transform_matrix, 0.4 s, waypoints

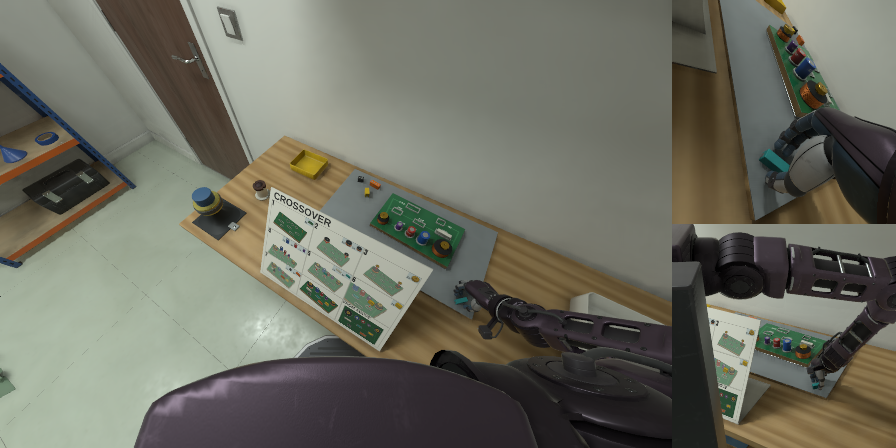R 283 -366 31, 0 0 -100, 98 20 0, 26, tips 12 20 104, 20 59 106, 5 58 105, -8 34 56, -18 32 50. Base. Camera 119 -4 693, 54 0 -84, 0 -100 0
matrix: -0.205 0.979 0.002 0.283 0.979 0.205 0.002 -0.366 0.002 0.003 -1.000 0.031; gripper: 0.026; thumb: 0.012 0.020 0.104; index: 0.020 0.059 0.106; middle: 0.005 0.058 0.105; ring: -0.008 0.034 0.056; little: -0.018 0.032 0.050
base: 0.000 0.000 0.000

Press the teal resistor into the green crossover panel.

matrix: -0.213 0.977 0.002 0.283 0.977 0.213 0.000 -0.366 0.000 0.002 -1.000 0.030; gripper: 0.016; thumb: 0.013 0.024 0.105; index: 0.020 0.052 0.106; middle: 0.006 0.053 0.105; ring: -0.008 0.034 0.055
